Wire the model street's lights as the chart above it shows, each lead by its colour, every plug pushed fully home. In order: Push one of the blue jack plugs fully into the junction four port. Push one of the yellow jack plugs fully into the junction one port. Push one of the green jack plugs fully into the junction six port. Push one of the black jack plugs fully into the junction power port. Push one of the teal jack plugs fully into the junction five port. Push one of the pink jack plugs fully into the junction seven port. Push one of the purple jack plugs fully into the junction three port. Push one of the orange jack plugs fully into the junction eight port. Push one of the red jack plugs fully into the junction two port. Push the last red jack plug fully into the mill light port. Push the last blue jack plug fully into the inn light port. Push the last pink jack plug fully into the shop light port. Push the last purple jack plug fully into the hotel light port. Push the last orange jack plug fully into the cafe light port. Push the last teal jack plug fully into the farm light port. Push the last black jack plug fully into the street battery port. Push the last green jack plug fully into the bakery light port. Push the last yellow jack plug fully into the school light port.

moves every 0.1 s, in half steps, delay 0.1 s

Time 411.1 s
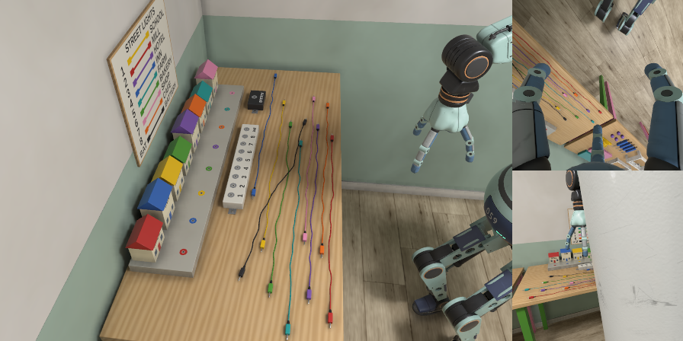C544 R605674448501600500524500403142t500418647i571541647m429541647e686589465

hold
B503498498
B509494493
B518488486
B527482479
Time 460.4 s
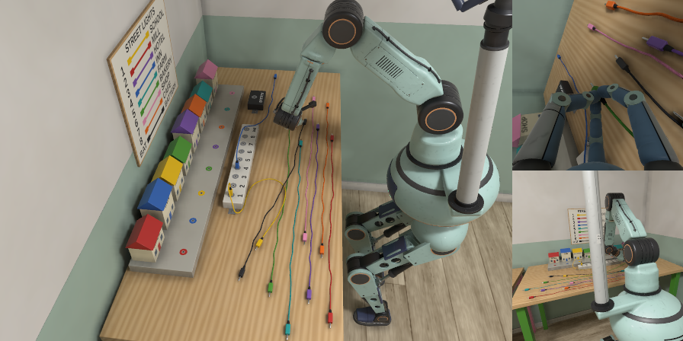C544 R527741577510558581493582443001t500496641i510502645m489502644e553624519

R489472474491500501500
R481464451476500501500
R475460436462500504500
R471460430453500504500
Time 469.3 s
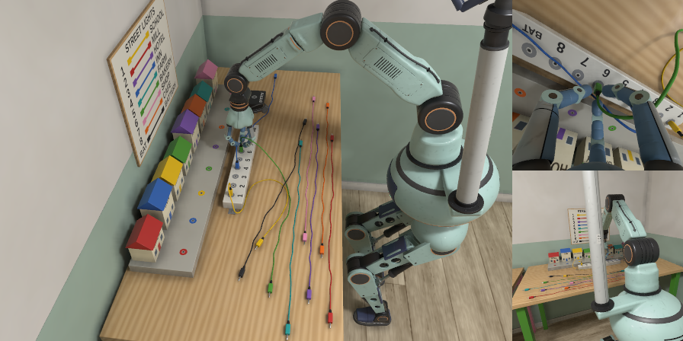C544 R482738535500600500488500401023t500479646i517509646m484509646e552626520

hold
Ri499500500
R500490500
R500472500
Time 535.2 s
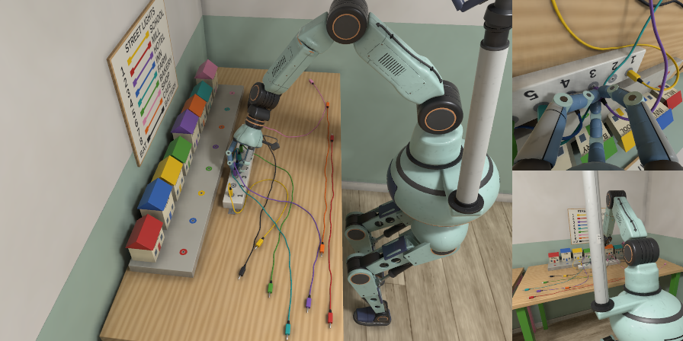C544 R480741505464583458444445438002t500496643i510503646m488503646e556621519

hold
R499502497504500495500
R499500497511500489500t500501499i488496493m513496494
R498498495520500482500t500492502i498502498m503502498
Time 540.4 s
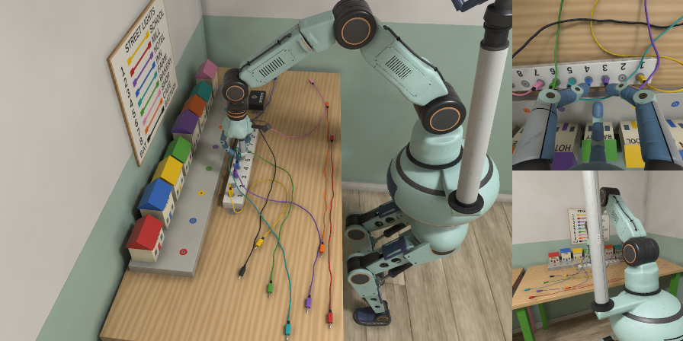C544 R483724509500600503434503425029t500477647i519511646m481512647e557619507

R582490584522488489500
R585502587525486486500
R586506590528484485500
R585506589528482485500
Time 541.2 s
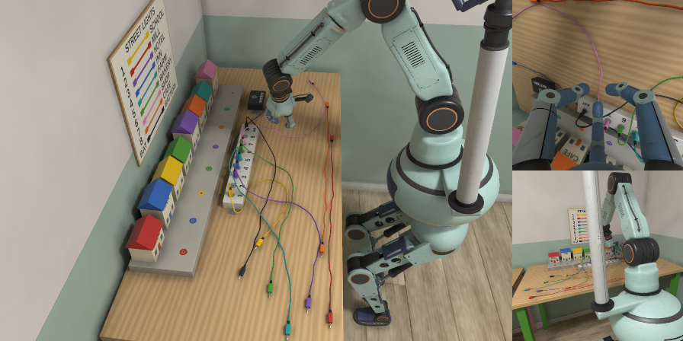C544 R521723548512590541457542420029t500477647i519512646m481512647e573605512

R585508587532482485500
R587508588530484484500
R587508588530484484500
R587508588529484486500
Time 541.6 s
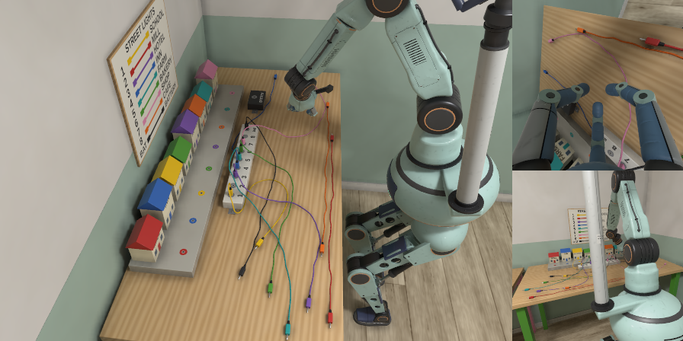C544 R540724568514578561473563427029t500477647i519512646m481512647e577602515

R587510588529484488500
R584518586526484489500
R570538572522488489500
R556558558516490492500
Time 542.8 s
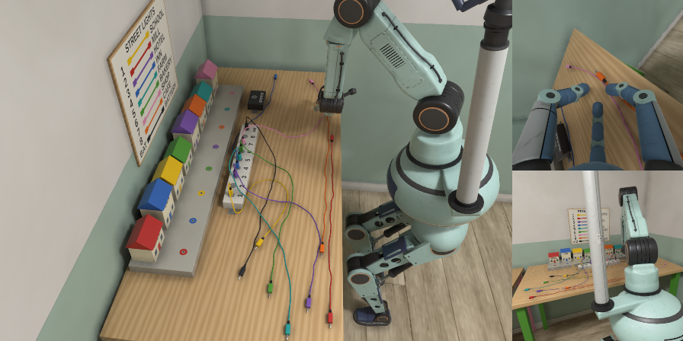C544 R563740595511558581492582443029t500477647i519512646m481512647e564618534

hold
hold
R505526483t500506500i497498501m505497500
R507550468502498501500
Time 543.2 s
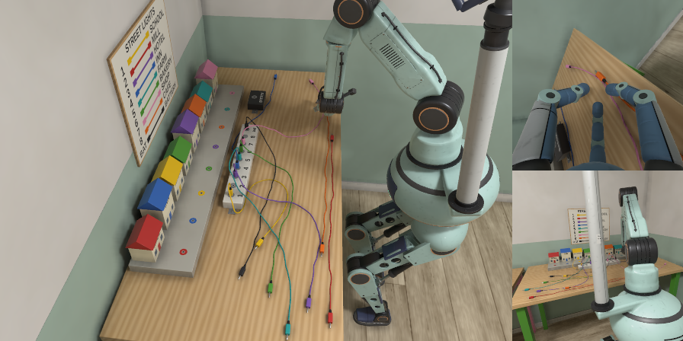C544 R564741595511558581492582443029t500478647i519511646m481511647e564618534

R505546478t500506499i496497500m505497499
R502532496t500504500i495497500m504497500
R503522503t500504498i495497497m505496497
R502516501t500511495i485491492m515491492
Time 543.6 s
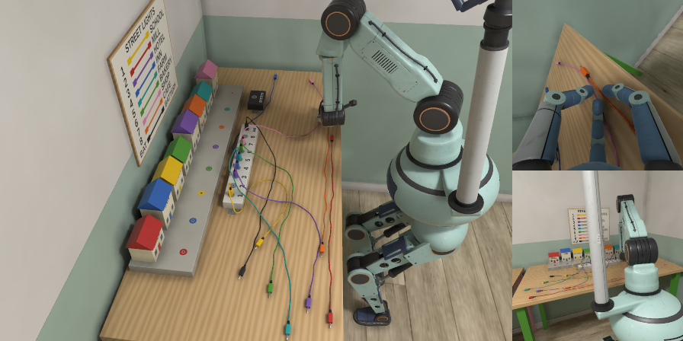C544 R565750591510557582493582444015t500485647i514508647m487508647e556627536

R500508500t500504498i494496497m506497497
Rt500508497i490494495m510495495
Rt500495503i506503504m495504504
Ri505503504m494504504
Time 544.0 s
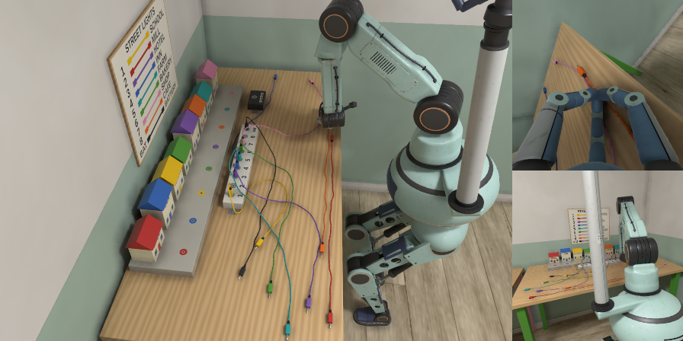C544 R565752591510557582493582443000t500491644i506504643m494503643e555629536

Ri505503503m494505503
R500504500m495504502
R500506500m495504502
R498506499i502502501
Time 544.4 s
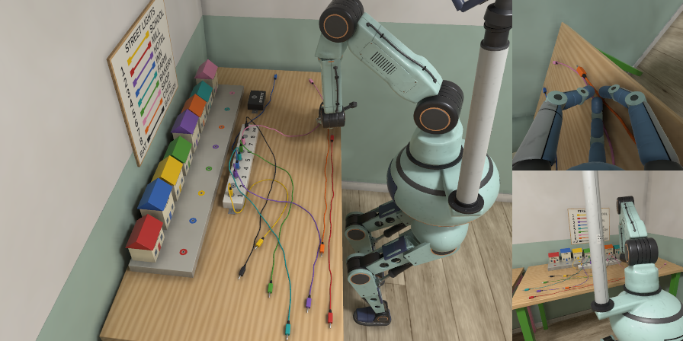C544 R565752591510557582492582444008t500486647i510505646m490504645e555629536

Ri502503502m495506503
Ri503504502
R499504502i503505502m495507503
Rt500494500i508509502m490511503
R497500501t500493500i511510502m487512502
R496496505i512511502m486513502
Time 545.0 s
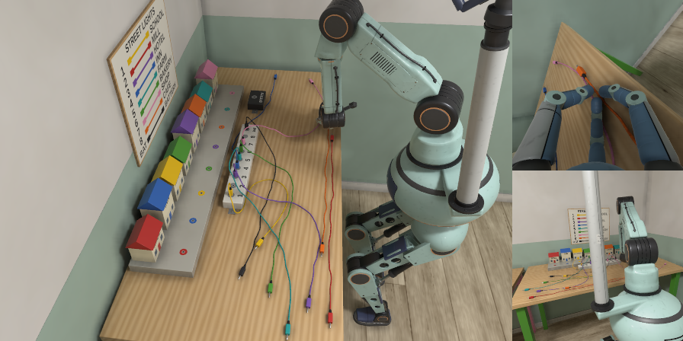C544 R565752591510557582492582444013t500483647i512505645m488505646e555629536

R498496525i510510502m488512502
R504498549i508509502m490511502
R507502568m493508502
R508502575501500498500m497507501
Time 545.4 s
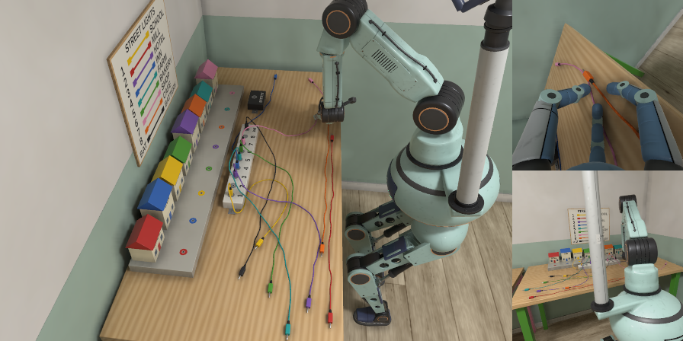C544 R565750598510557581492582443032t500479647i522512646m477513647e558628539

R506504559i501505501m499506501
R505504536i500504501m501505501
R503504519i499503501m502504501
Ri499502501m503503501
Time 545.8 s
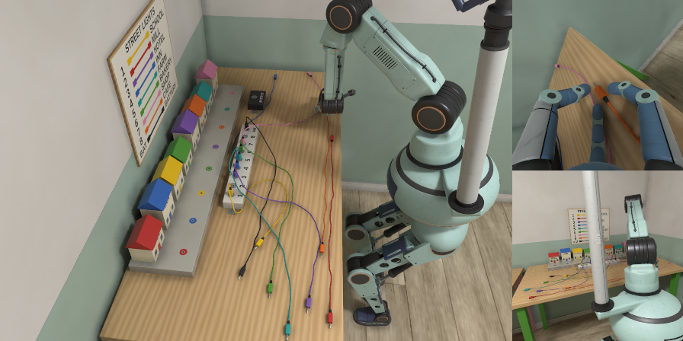C544 R566750608510557581493582443033t500479647i522514647m477514647e562628546

Ri498501501m503502501
Ri498501501m504502501
Ri497500501m504501501
R499506502t500505500i495497500m506497500
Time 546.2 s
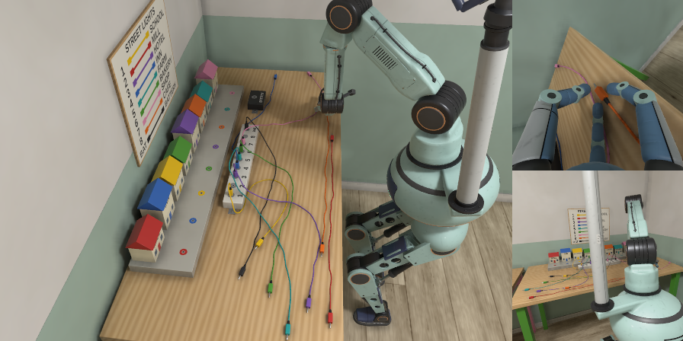C544 R566750608510557582493582443030t500479647i520512647m479513648e562628547

Ri494496499m507496499
R500506500t500505500i494496499m507496499
R501506498t500505500i494496499m507496499
R501504498t500505500i495497500m506497499
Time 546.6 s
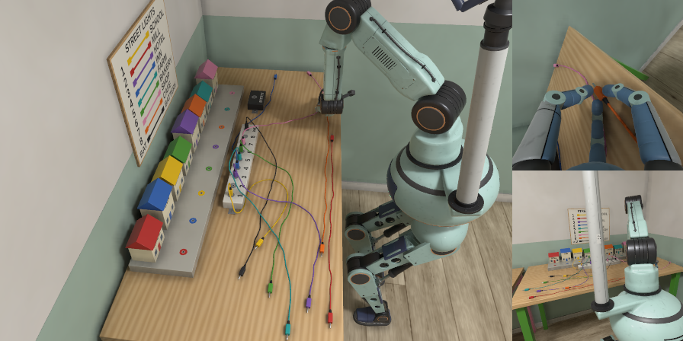C544 R566751608510557582493582443016t500484647i514508647m485507647e561629547

Rt500505500i495498500m505498499
R500502500t500507497i490495495m511496495
Rt500515492i479489487m522489487
R500498500t500517489i474486481m527487481
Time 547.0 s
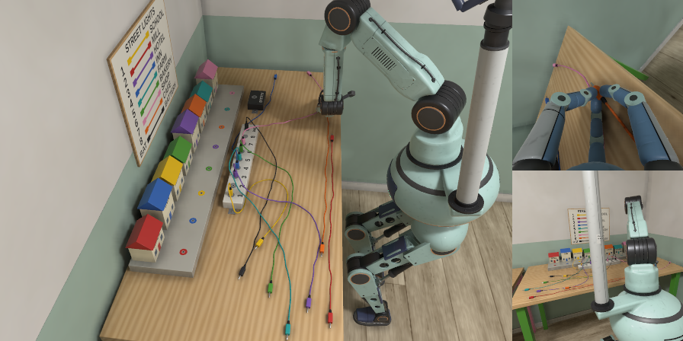C544 R566752608510557582493582443006t500492645i511504647m488504647e561629547

R500492500t500511494i478490486m523491486
R500482500t500506497i483493490m518494490
R500470500
R500462500
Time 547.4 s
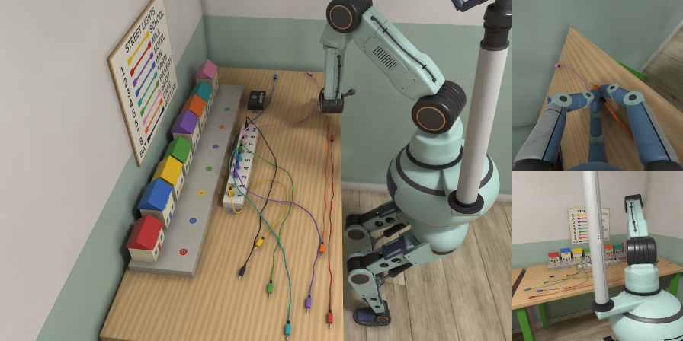C544 R566749608510557582493582444003t500495644i511503646m489502646e562628546

R500460500t500505497i484494491m517494491
R500468500m516495491
R499482502i485495492
R499492502t500504498i486495493m516495492
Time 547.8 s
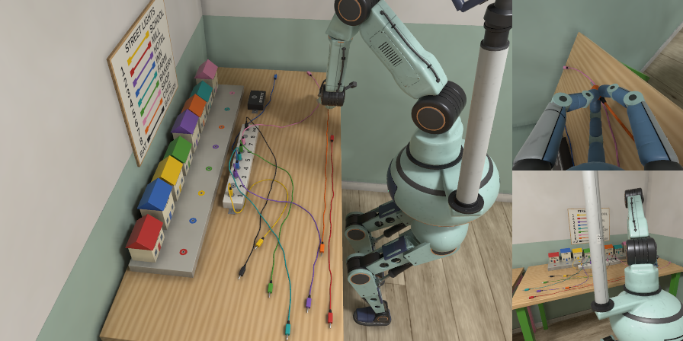C544 R566741608510557582493582443003t500495644i511503646m488502647e566620543

hold
hold
R500500500m515496493
R495494496t500503498i487496493m514496493
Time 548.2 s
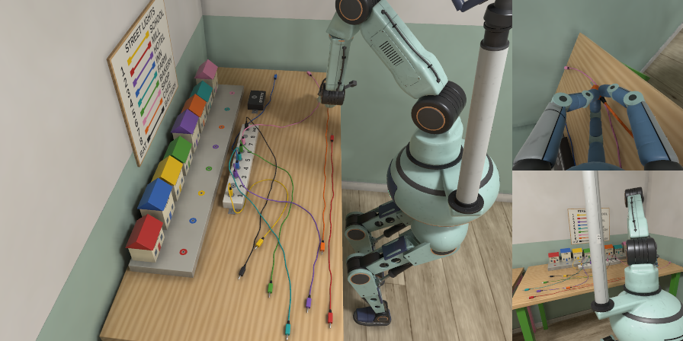C544 R566741608510557582493582444003t500495644i511503647m489502647e567619542

R486484486497500501500i488496494m513497494
R473476472490502504500t500502499
R454472453479506509500
R442470442474510511500t500503498m513496493
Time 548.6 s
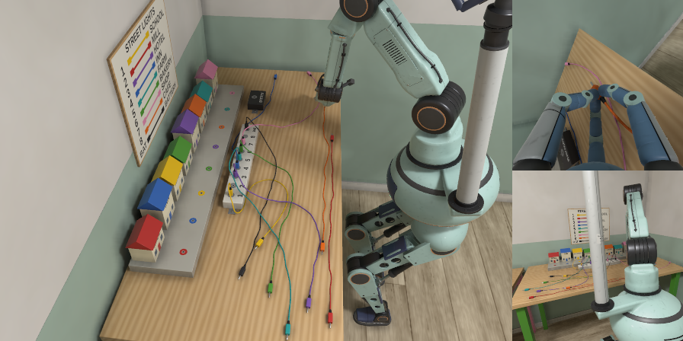C544 R562737604510561578490579439004t500494644i511503647m488502647e569616538

R440472441469512513500
R443476444468510515500
R449480451469510513500t500504498i487495493m514496493
R455484458471510512500t500505498i485495492m516495492
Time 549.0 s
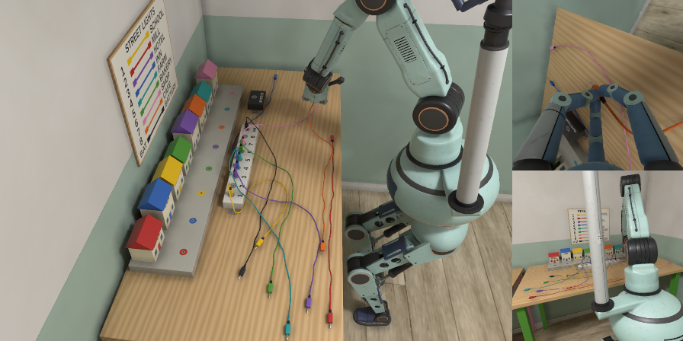C544 R549732590509578562478562425004t500494644i511503647m488502647e575606528

R456484460471508512500t500506497i485494491m516495491
R459484462471508512500
R461484463473508513500t500504498i486495492m515496492
R463486463474508511500i486495493
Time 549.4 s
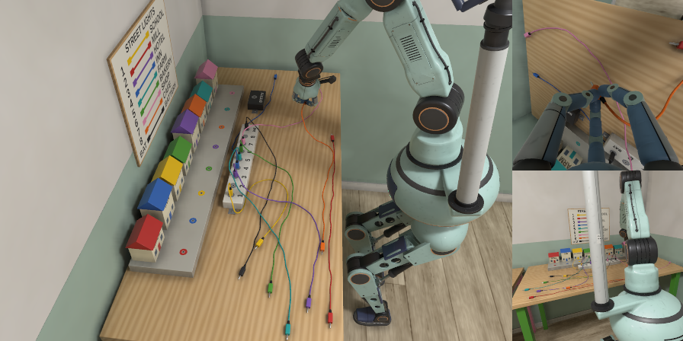C544 R540728581505590544467543416003t500495644i511503646m489502647e580603525

R461486463471510512500i487495493m514496493
R458484459469510513500i487496493
R455482456464512513500t500503498
R451482452462512515500
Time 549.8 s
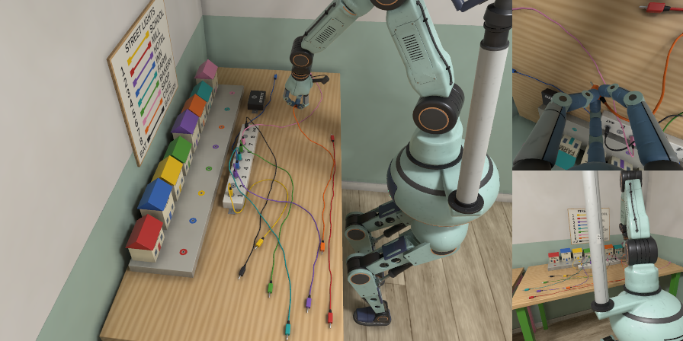C544 R530725571499597524458521412003t500495644i511503647m489502647e582601524

R443482449458512517500i488496494m513497494
R434480449456514519500t500504498i487495493m514496493
R425482456455516520500t500505498i486495492m515496492
R410484467455516520500m516495492
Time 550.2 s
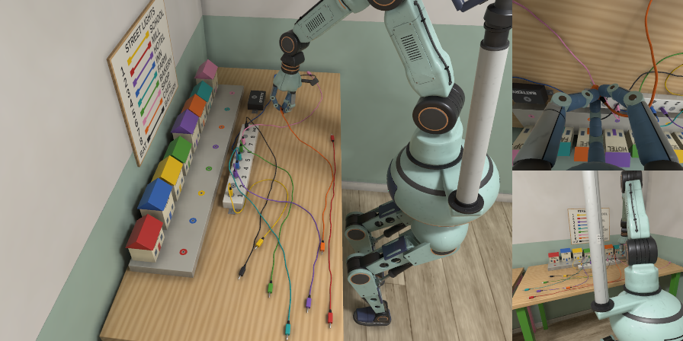C544 R516721560487599495448489415003t500494644i511503647m489502647e581602525

R398490486453514520500
R399508504456512519500t500504498i487495493m515496492
R409536512460512518500t500503498i488496494m513496493
R435554512471510514500t500502499m512497494
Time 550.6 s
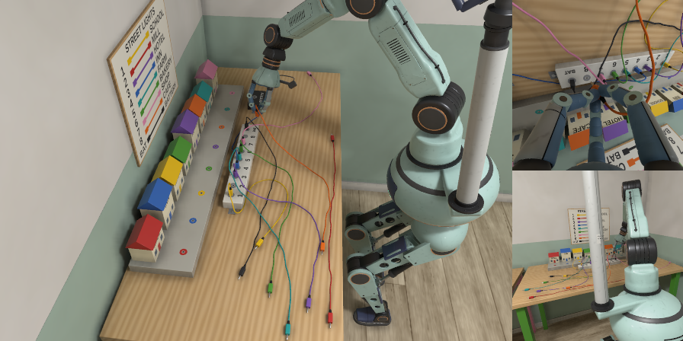C544 R494720556472590466443456430003t500495644i511503647m489502647e571612534

R468556509486506507500i489497495
R488548502t500502499
R492532499
R490518498i490497495m511498495
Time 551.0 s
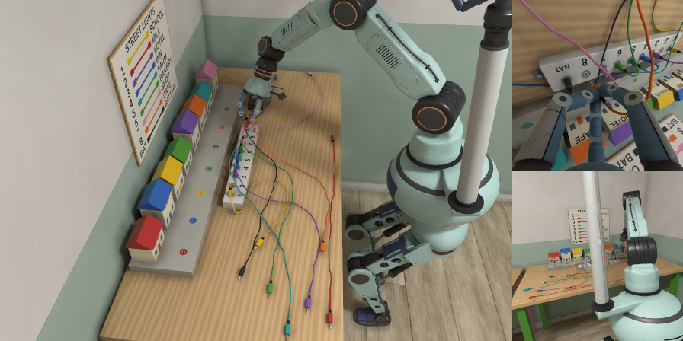C544 R487731557467585459443447437004t500494644i512503647m489502647e563623542

R494510500
R498506499
Rt500501499
hold
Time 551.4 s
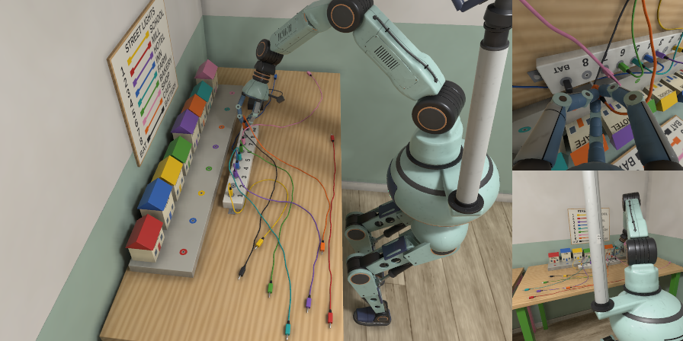C544 R486733557466585459443447437004t500494644i512503647m489502647e561625542

hold
R504508500498502504500t500503499i488496494m512496494
R507516499498502506500t500505498i486495493m514495493
R506518500498502504500m515495492
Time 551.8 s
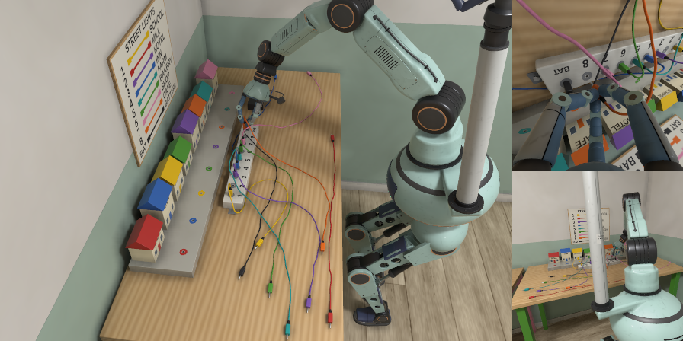C544 R486734557464584459444446438004t500494644i512503647m489502647e562625542

R502518501t500504498m514496493
R498514499i487496493m514497493
R496510498t500502499i488497494m513497494
R496508498i489497495m512498495
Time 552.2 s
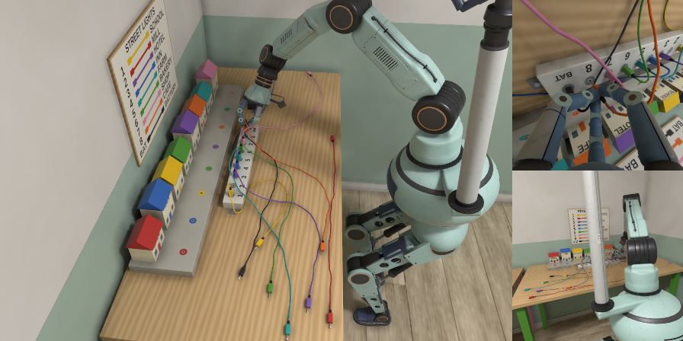C544 R486737557463583459444445438003t500495644i512503647m489502647e561626543

R496508498
R496506498t500501499i490498495m511498495
R498504499t500501500
R500506500i490498496m510498495
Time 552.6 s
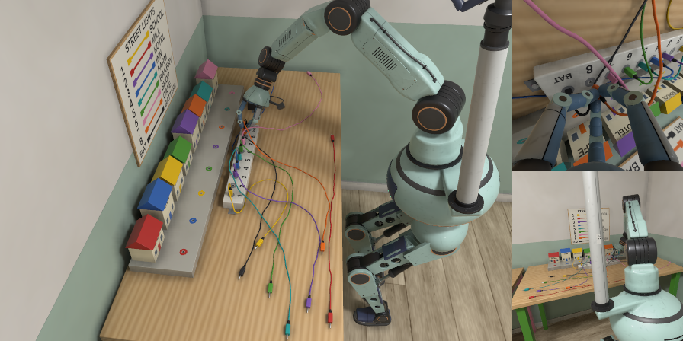C544 R486739557463583459444445438004t500494644i512503647m488503647e560628544

R502510501i489497495m511497494
R502512501m511498495
R500512500i490497496m510498496
R500510500i491498496
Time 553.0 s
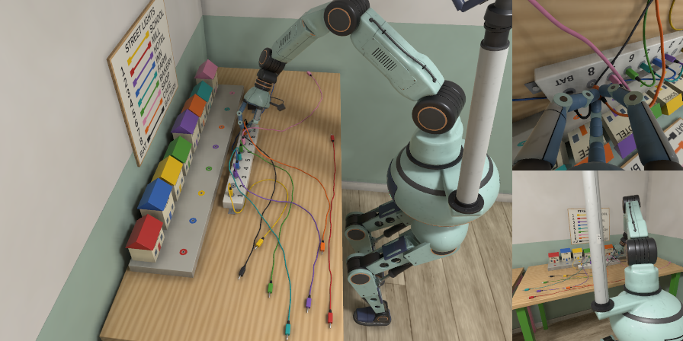C544 R486740557463583459444445438003t500495644i512504647m489503647e560628544

R500508500t500499500
R500506500i492498496m509498496
Rt500499501i492498497m508498497
Ri491497496m510497496
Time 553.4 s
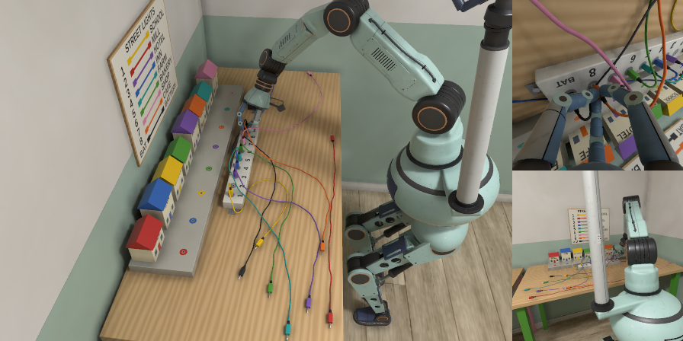C544 R486741557463583459444445438004t500494644i512504647m488504647e559629544

Rt500502499i488496494m512496494
Ri489496495
R499502497504500495500t500498500i492498496m508499496
R499500497511500489500t500491502i499502499m500503499
R497498497520500482500t500488502i504505499m495506499
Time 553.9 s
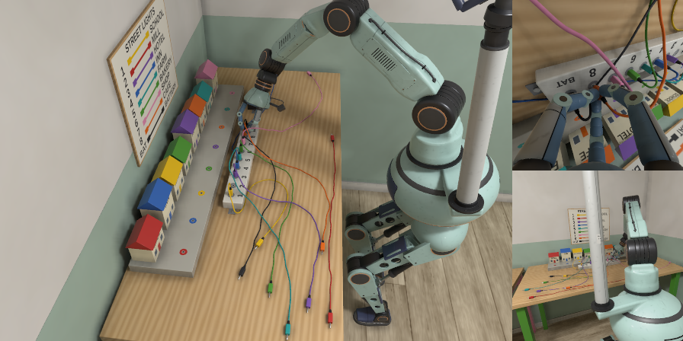C544 R486741557464584460443446438004t500494644i512504647m489503647e559629544

R496498494528500475500t500490502i505505500m495506500
R494496493534500469500i505505500m495505500
R492496493538500466500i502502500m498502500
R489496489534500469500t500499500
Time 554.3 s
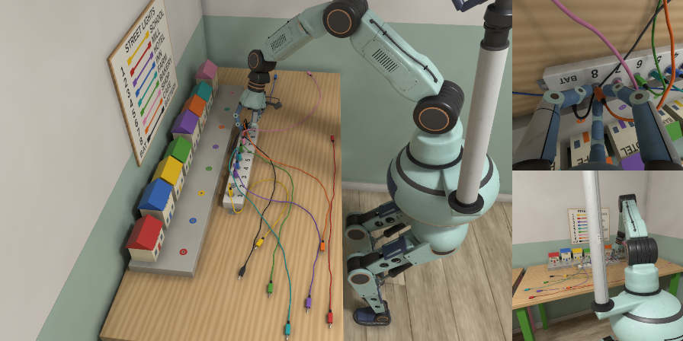C544 R486741556481595477436470429021t500482647i516509646m484509646e557627537

R489498489530502475500
R492498493519502484500
R497498497510500491500
R498500499
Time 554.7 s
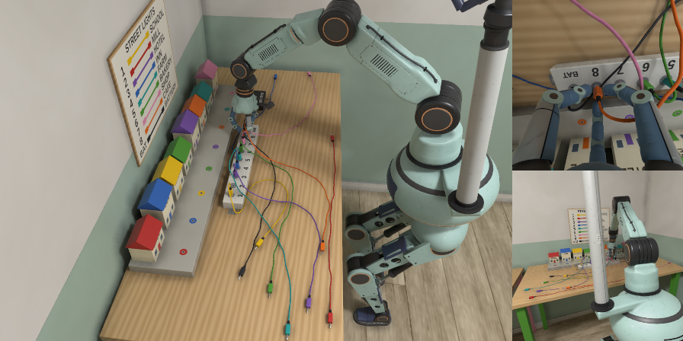C544 R485740555498600497433497426023t500481647i517510646m483510646e553629530

Ri499500501
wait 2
Ri499500500
R500498500t500505500i494497500m503498501
R502486501
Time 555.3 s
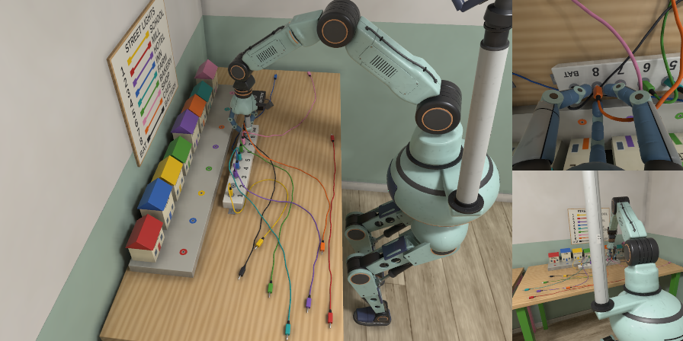C544 R485740555500600499433500426022t500481647i516509647m483510646e552629529

R502476501502500501500t500506500i494497499m504497500
R502482501t500505500i495498499m505497500
Rt500504500m505497500
Rt500503498i496498498m504498498
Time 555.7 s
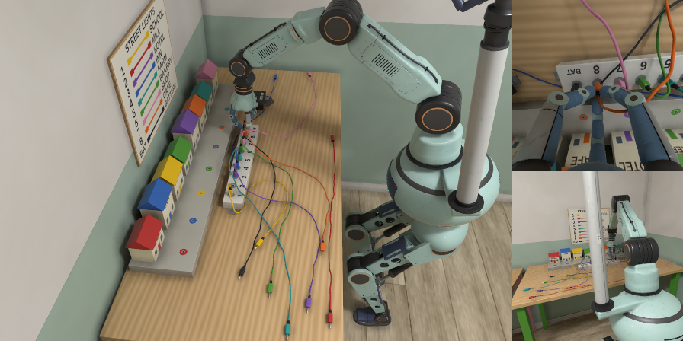C544 R485737555500600500433500426010t500488647i510506647m487507647e554627529

Rt500509496i489493494m511494494
R500502500t500500501i500499500m502499500
R500506500t500499501i500499500m501500500
R500510500t500504498i493496497m507496497
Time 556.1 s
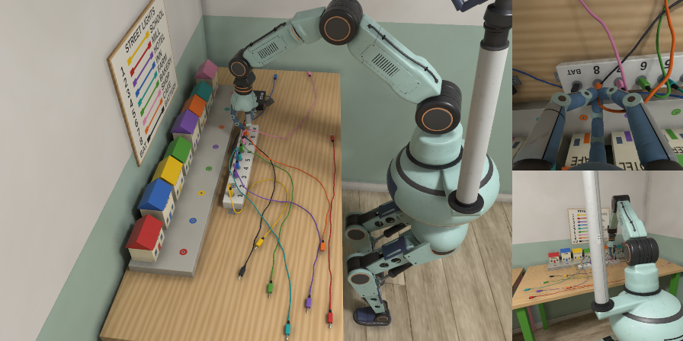C544 R485737555500600500433500426002t500492646i507504646m491505646e554627529

R500514500t500509495i488494493m512494493
R500516500t500506497i492496496m509495495
R502520501t500504498i494497497m507496496
R502522501i495498498
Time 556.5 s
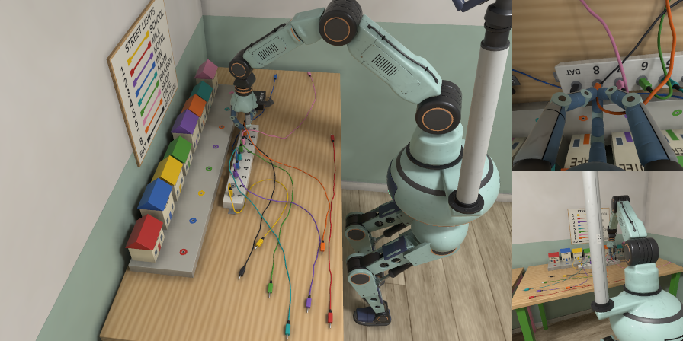C544 R485738555499600500433500426002t500491646i506503645m491505647e553628529

R503522499m507497497
R504520502m508496496
Rt500506498i494497498m509496496
R501520503t500507497i493497497m510495495
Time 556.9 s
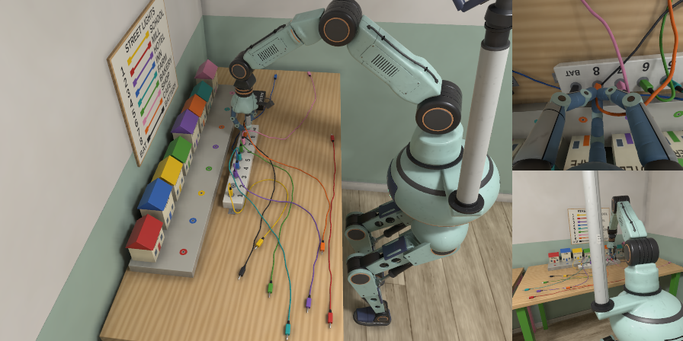C544 R485739555499600500433499426002t500491646i506503644m490505646e553628529

R499520502i492496497
Ri493497497
R500520500t500506497i494497498m509495496
Rt500505497m508496496
hold
